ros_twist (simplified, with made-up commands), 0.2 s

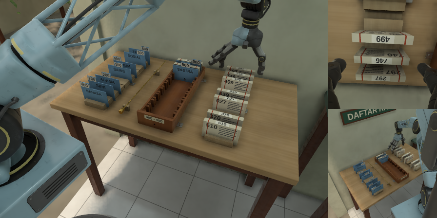R 885 -278 119, 0 0 -100, -14 99 0, 140, tips 0 -83 176, 30 123 159, 0 80 178, -30 125 157. Base. Camera -18 -456 613, 65 41 -64, 52 -85 -2

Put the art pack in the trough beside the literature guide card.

twist: {linear: {x: 0.002, y: 0.003, z: -0.037}, angular: {x: 0.00, y: 0.00, z: 0.00}}
gripper: {position: 0.140}
thumb: {thumb_x: 0.000, thumb_y: 0.000, thumb_z: 0.000}
index: {index_x: 0.000, index_y: 0.000, index_z: 0.000}
middle: {middle_x: 0.000, middle_y: 0.000, middle_z: 0.000}
ring: {ring_x: 0.000, ring_y: 0.000, ring_z: 0.000}
cmd_vel: {linear: {x: 0.000, y: 0.000}, angular: {z: 0.00}}
